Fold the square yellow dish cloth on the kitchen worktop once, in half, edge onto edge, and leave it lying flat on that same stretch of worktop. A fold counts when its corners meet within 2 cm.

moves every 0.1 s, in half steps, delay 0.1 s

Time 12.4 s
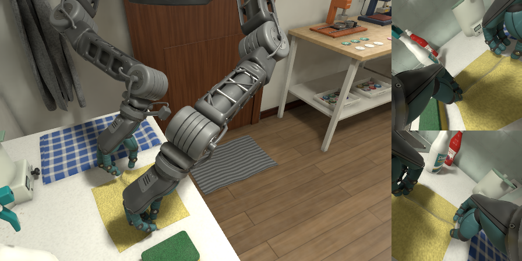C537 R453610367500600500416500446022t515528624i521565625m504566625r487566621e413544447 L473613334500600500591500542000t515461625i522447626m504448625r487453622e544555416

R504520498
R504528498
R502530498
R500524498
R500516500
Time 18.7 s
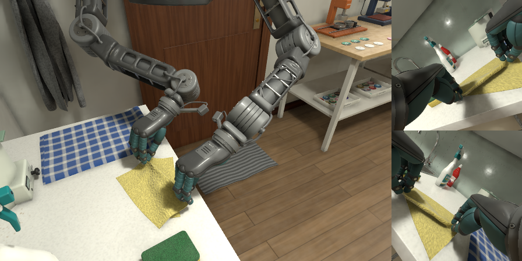C537 R466613379471592472435460436000t515539625i521553626m503549626r487547622e421556456 L492614349468592476574540554000t516461625i522447626m504449625r487453622e577565445

hold
hold
Lt501485495m501503499r500499500
Rt500506497i499497498m501502499r500505501 Lt500492497i499504498m500498500r499494500
Rt500494499i500509499m500512500r499514501 Lt500505499i499492500m500488501r499485501
Rt500485500i500518501m501516500r499522500 Lt499515499i499485500m500486500r500478500
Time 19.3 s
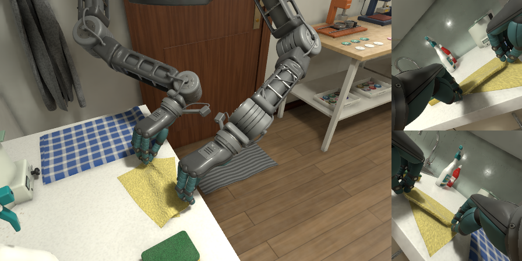C537 R466613378471591472435459436000t515539624i521554625m504552625r487552622e422556456 L492614349468592476574540554000t515461625i521446626m504445625r487448622e577565445

Rt500483501i500516500m500519500r500519501 Lt500517499i499483500m500487499r500482500
Rm500512500r501510499 Lt500513500i500488499m500490500r501490499
Rt500495500r501504499 Lt500505500r501496499
hold
Lr500499500
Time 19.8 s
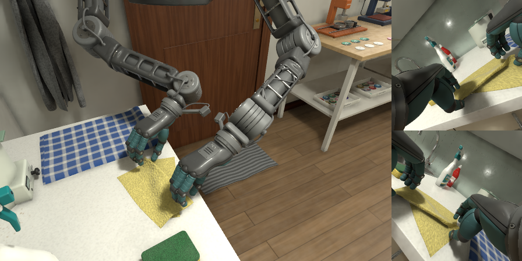C537 R466613378471591472435459436032t516523624i521570625m504570626r487571621e421556456 L492614349468592476574540554032t515477624i521430625m504430625r488429621e577565445

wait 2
R502500502 L502500502
R502500504
R504500504 L504500504
R504500504 L504500504
R508496506 L508496506
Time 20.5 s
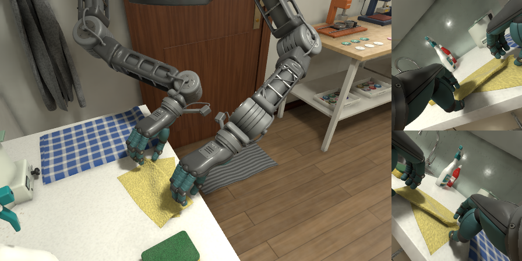C537 R466613379471591472435459436032t516523624i521570625m504570626r487571621e422557456 L493614350467591476574540554032t515477624i521430625m504430625r487429621e578565445

R512490508 L512490508
R516480513 L518482513
R519472519502500498500 L521472515
R513454524506500494500 L526454509504500492500
R503438526512500488500 L528438501511500484500
